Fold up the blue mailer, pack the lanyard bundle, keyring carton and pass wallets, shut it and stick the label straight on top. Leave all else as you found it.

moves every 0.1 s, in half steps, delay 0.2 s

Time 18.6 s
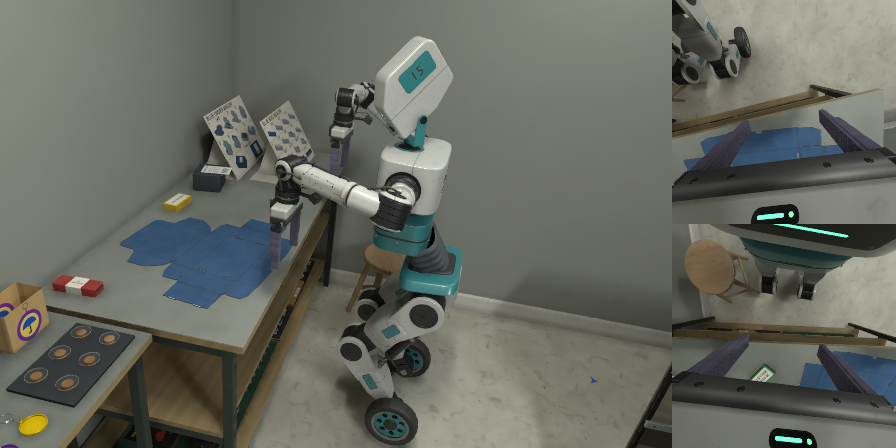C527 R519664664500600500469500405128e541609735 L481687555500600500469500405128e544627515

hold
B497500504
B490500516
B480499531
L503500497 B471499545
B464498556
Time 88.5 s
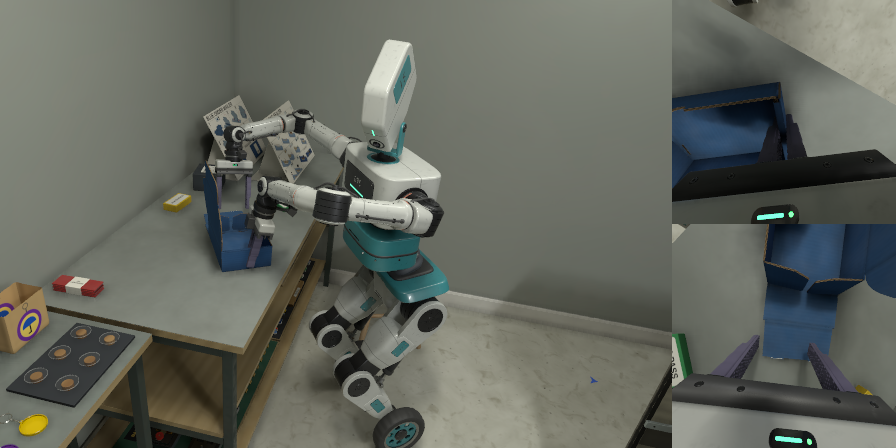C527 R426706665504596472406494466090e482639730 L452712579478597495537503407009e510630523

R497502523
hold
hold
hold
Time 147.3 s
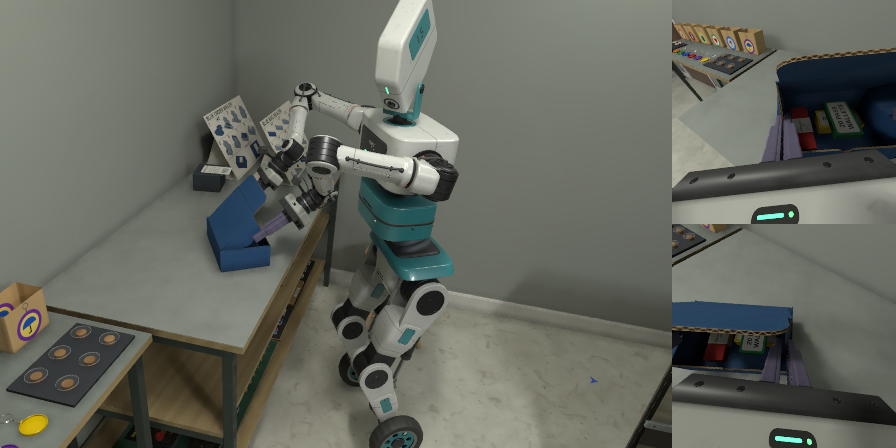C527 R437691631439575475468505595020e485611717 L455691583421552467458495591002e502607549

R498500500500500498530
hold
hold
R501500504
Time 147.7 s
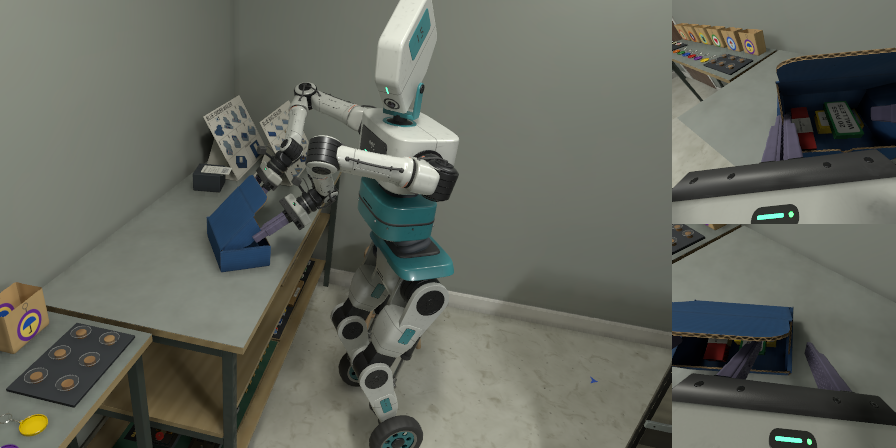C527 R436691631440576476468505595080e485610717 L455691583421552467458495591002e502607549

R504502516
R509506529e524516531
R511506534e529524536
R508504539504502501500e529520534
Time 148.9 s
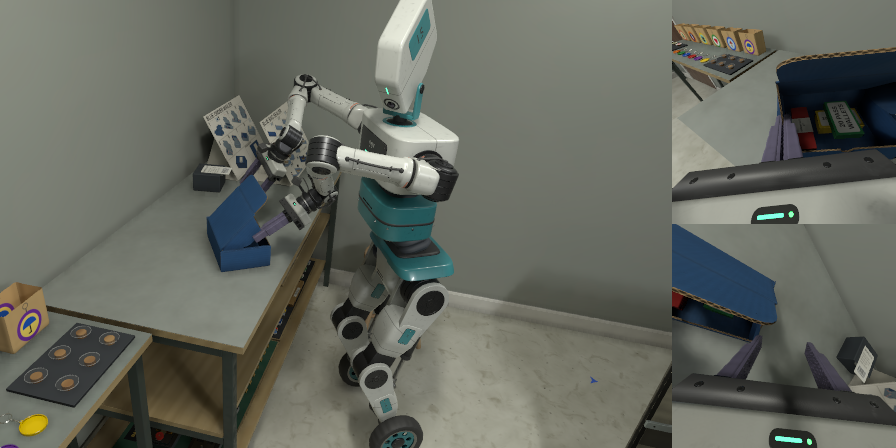C527 R441681648449585513448457574080e483602712 L455691583421552466458496591002e502607549

R513418445520424454500
R512422431500418457500
R507436418476416471500e509502520
R499450405455420486500e510524541
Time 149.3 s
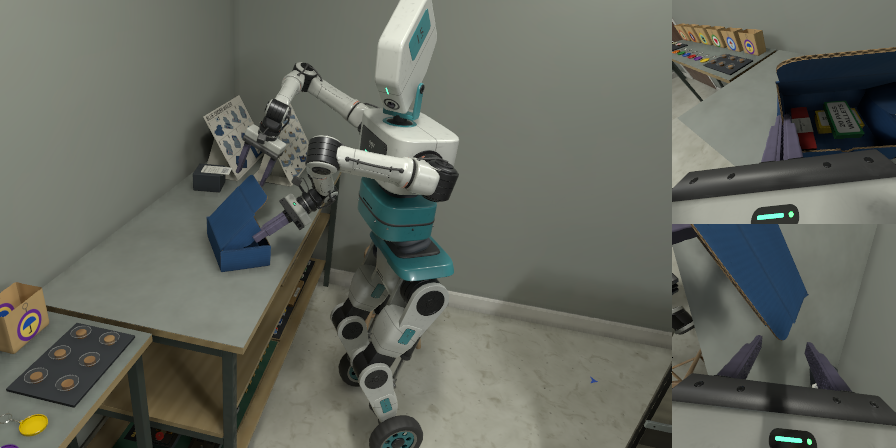C527 R444663637470594514408468523080e481590700 L455691583421552466458496591002e502607550

R492462399442426500500e508546550
R486476400440434507500e502560541
R486502427454454507500e499556529
R492526459473474507500e498540515
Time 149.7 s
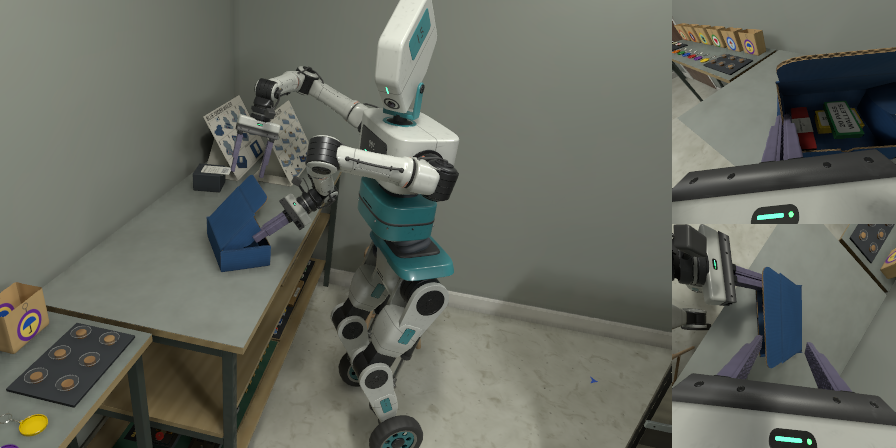C527 R443653617483593468407474475080e482594707 L455691583421552466458495591002e502607549

R502538485488490501500
R510540500497498497500
R514542505502500493500
R512546505506500490500
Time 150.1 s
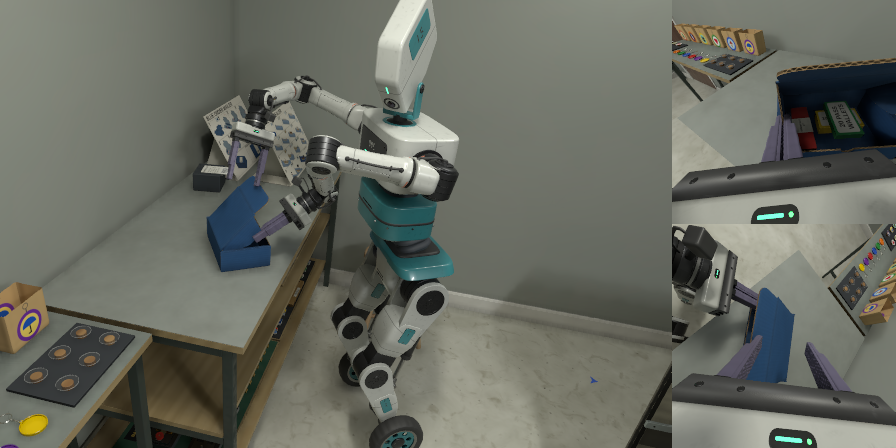C527 R443658609488585449412467465080e482604711 L455691583421552466458496591002e502607550

R507548504506500490500 L500502500
R500548502504500491500
R494546499504500491500
R491542498504502493500
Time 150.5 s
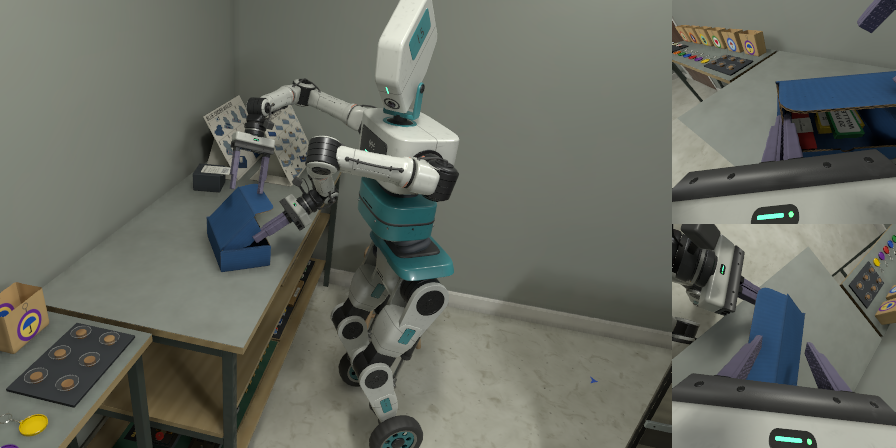C527 R445666610496588452410475463080e480607710 L455691583421551466458496591002e502607550

R491528498
hold
R496508501500500502500
hold
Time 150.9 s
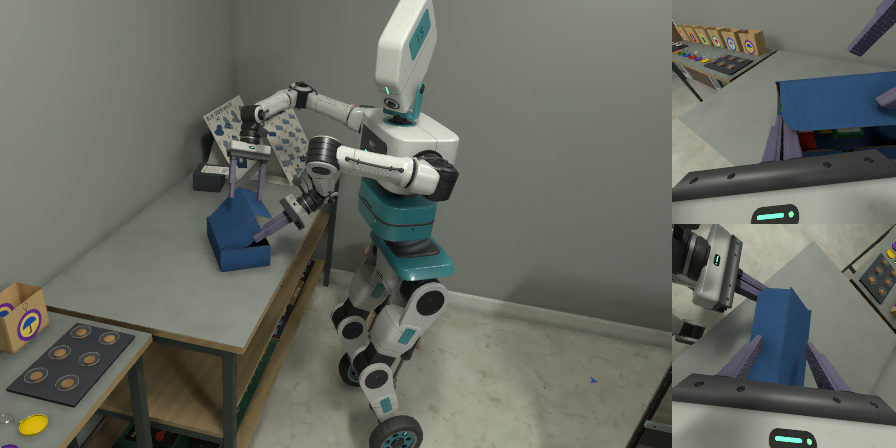C527 R444671609499589454409480463080e479608707 L455691583421551466458496591002e502607550

hold
L500502500503500497513
hold
hold
hold
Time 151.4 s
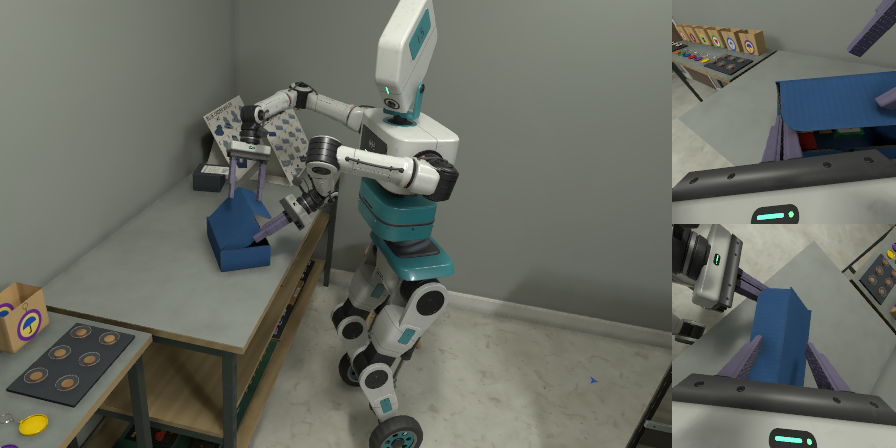C527 R444671609499588453409480463080e479609707 L455691583421552466458496591002e502607550

L502502501
L518506508
L535510508
L537504476495490497500
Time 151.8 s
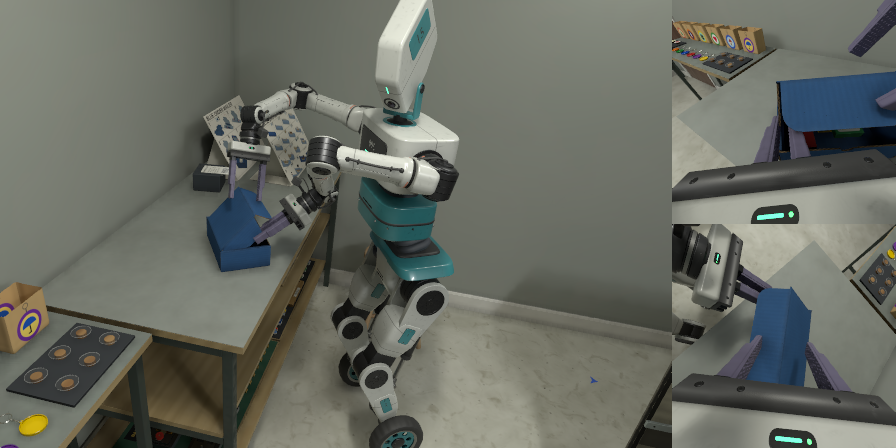C527 R444671609499589453409480463080e479609707 L456692584422553467458495591015e502608550

L526494440492484494500
L492488426501490487500
L455484427516500480500
L433480438525508477500e544444378
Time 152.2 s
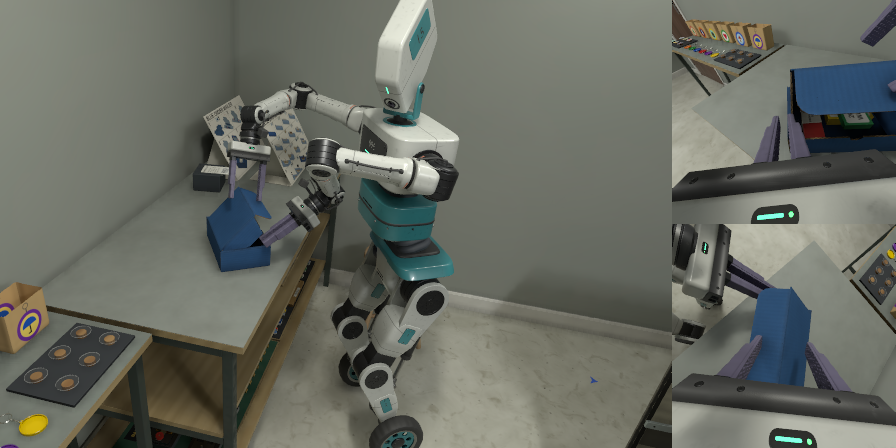C527 R444671609499588453409480463080e479609707 L462692578425554461453498588015e502608548

L423480453529512476500e551456389
L412482476532514478500e545478413
L405484501534516477500e528498446
L406494529532520480500e505516480
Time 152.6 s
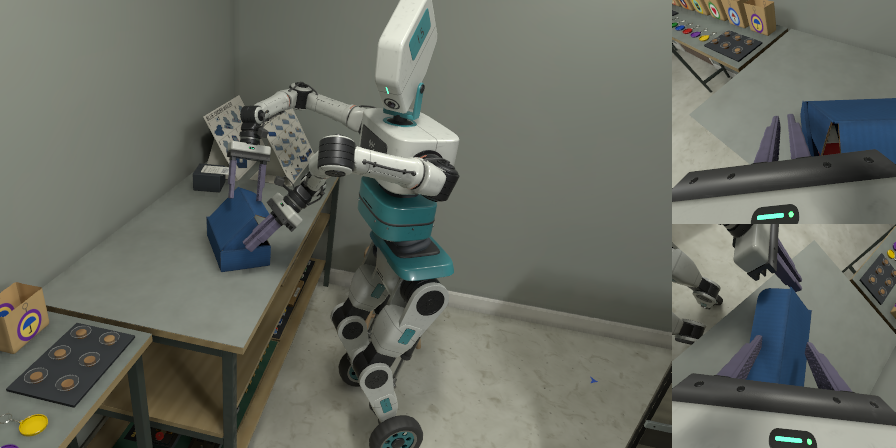C527 R444671609499588453409480463080e479609708 L447687564435573476456490589015e513597519

L408504553531520482500e486532510
L416516570529522485500
L424526578527522485500
L435540580525522486500
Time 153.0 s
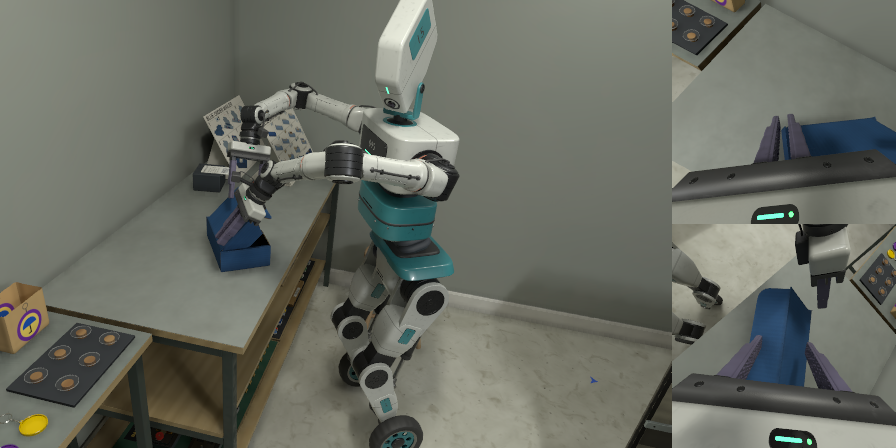C527 R444671609499589453409480463080e479609707 L427687571446584503466474590015e511604520

L449546576524522488500
L471534550515516492500
L491518523
L500508510502502500500
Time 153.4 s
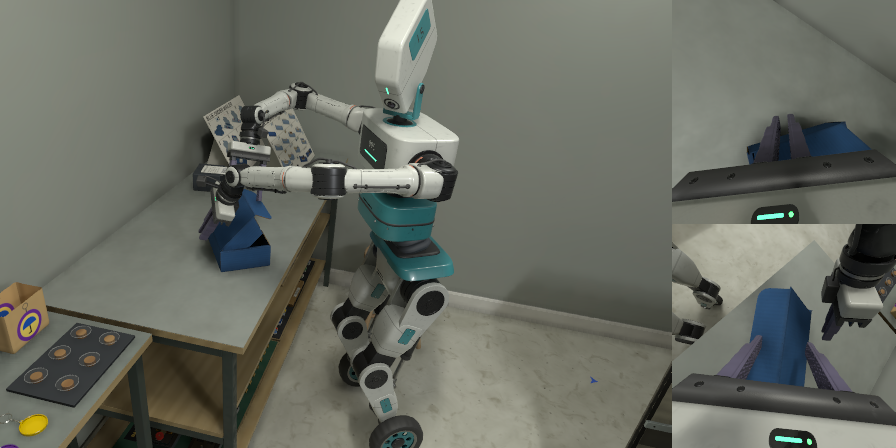C527 R444671609499589454409480463080e479609707 L414693585456586525476462589015e505617529

hold
hold
hold
hold
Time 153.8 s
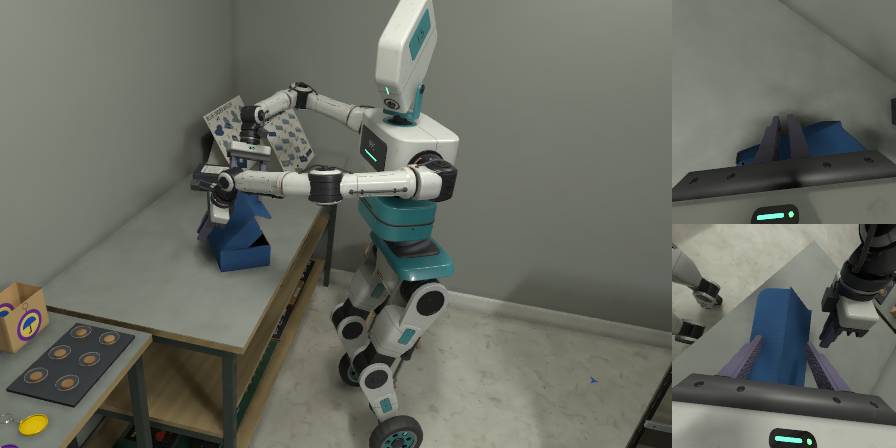C527 R444671609499589454409480463080e479609707 L413695588458586529478460589015e504621531

L507518502500500500540
L514532507500500500540
L518536508500500500540
R496506499 L516528506500498500540
R493518498 L516518506500498500539
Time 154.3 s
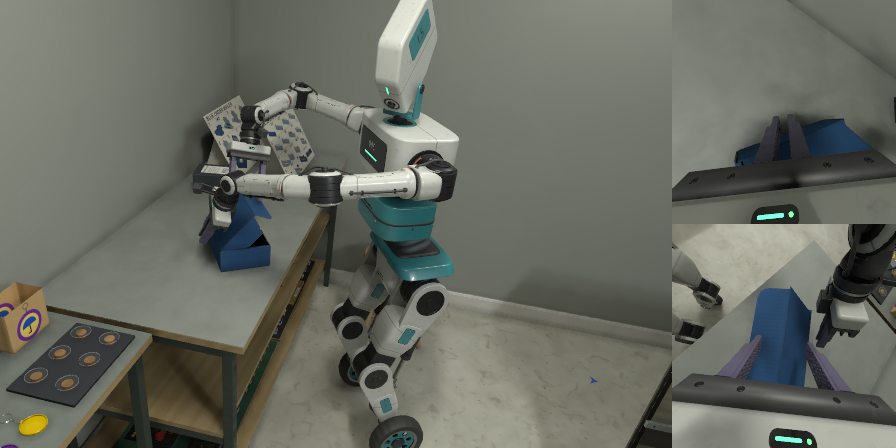C527 R444671609499589454409480463080e479609707 L415699589458586529478460589015e505622531

R489530497 L516510506
R484532496 L509504504
R482532494500500502500
R486534495
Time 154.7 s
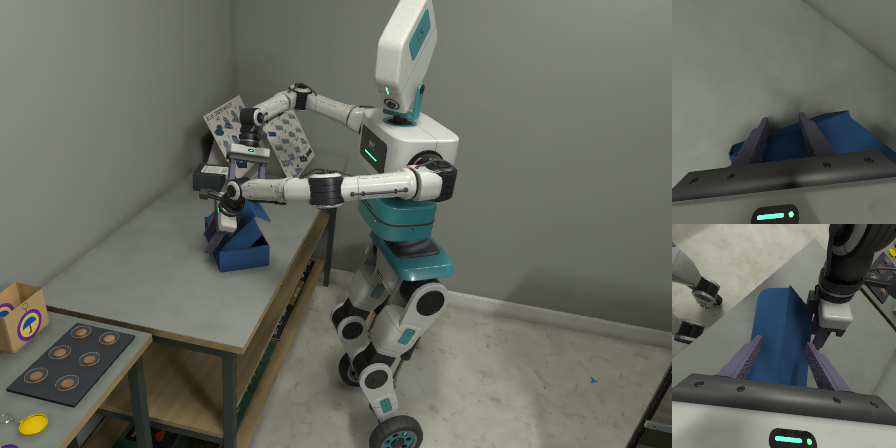C527 R443674609499589454409480463080e478610707 L418702590457586528478460589055e505622529

R494536499e497504495
R500536502e500506502
R503534503e501510504
R505536503
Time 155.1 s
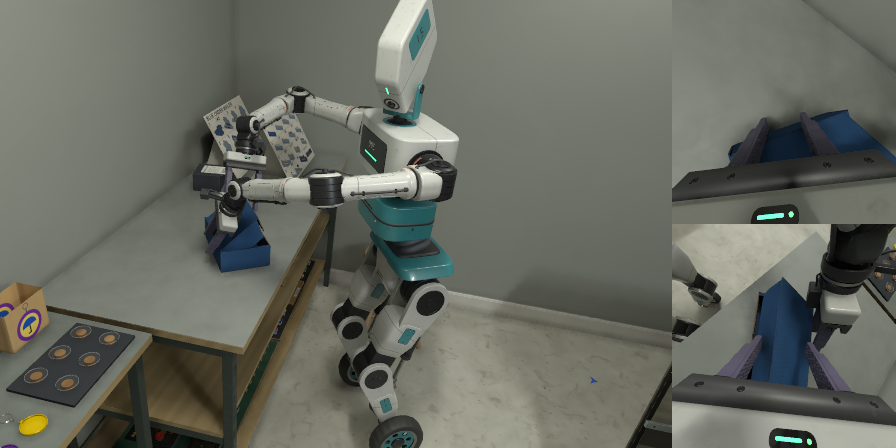C527 R441680608500589454409480463080e477612705 L418702590457586528477460589060e505622529

R505534503
R507534504
R507534504500500500500
R512532507505500488500
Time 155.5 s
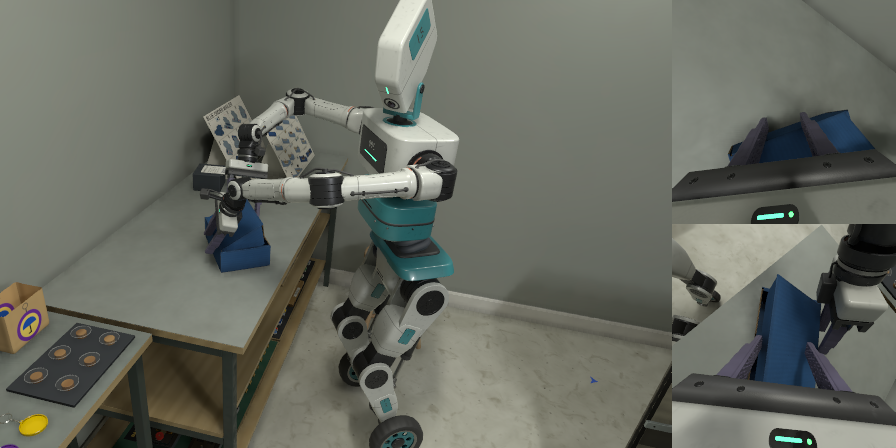C527 R443687609499589454409480463080e477614706 L418702590457586528477460589060e505622529

R515532509512502474500
R515538509513500470500
R512536505510500475500
R507522502507500486500 L505506503500502498500
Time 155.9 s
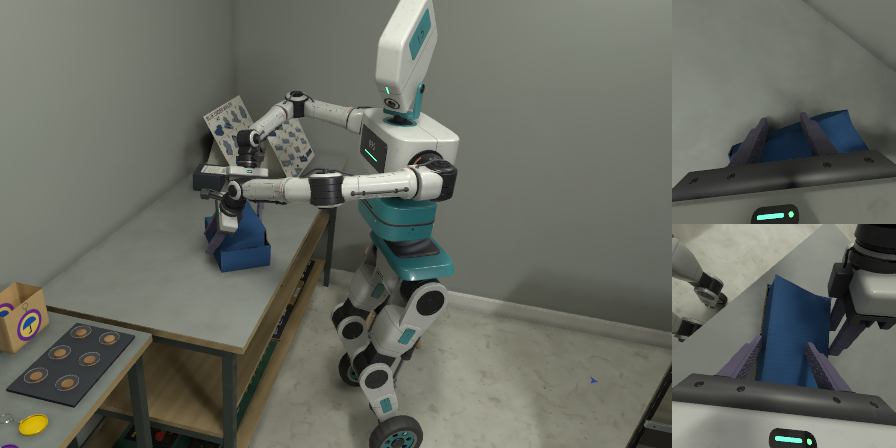C527 R445692610507590457408489462080e476616704 L418702590457586528477460589060e505622529

R507510502505500495500
hold
L502504501
R502504501 L500498502
